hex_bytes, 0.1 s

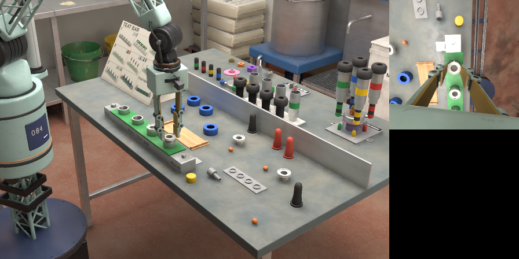R -93 831 1535, 0 100 0, -90 0 -44, 44. Base. Camera 939, 0 47 88, 100 0 0

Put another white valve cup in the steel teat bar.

80080081C800800800C66800800800
